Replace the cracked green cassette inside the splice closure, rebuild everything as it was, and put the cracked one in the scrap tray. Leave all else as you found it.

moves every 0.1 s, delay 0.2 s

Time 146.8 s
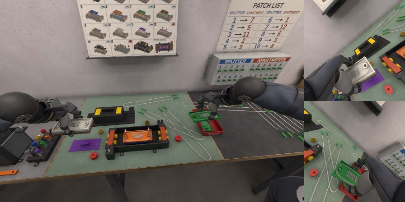C538 R555595349500600500481500598053t515513624i524581625m507581625r490543556l478541551e629550278 L422594332500600500509500400053t515488624i524420625m506420625r490457556l478458551e368553249 E480539

R436499490499503500500e452521569
R435499490500502500500e442516565
R435499489500502500500
R435499488500502500500
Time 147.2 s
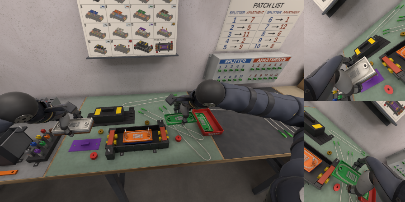C538 R523594344500600500485500599053t515513624i524581625m507581625r490543556l478541551e607561314 L422594332500600500509500400053t515488624i524420625m506420625r490457556l478458551e368553249 E480539

R436500488500502500500e428500541
R437500488500502500500e431480532
R442500489500502500500e438468523
R459506493e456482512 Le499502500
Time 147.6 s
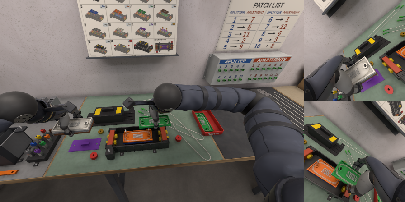C539 R498594340500600500488500599053t515513624i524581625m507581625r490543556l478541551e583563329 L422594332500600500509500400053t515488624i524420625m506420625r490457556l478458551e368553249 E480539

R478513496500501501500e475500504
R493510498
R500504499
hold
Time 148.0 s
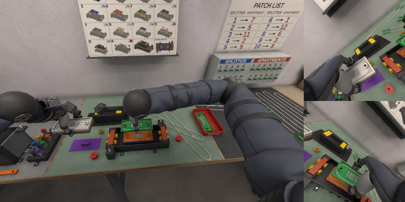C538 R483598338500600500490500600053t515513624i524581625m507581625r490543556l478541551e563555336 L422594332500600500509500400053t515488624i524420625m506420625r490457556l478458551e369553249 E480539

hold
hold
hold
hold
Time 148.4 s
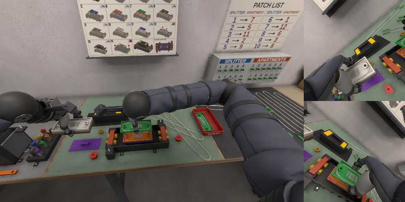C538 R483598338499600500490500600053t515513624i524581625m507581625r490543556l478541551e563556336 L422594332500600500509500400053t515488624i524420625m506420625r490457556l478458551e368553249 E480539

hold
R500504499500500498500e496498500
R500508499501501497500e495496501
R500510500e498496501
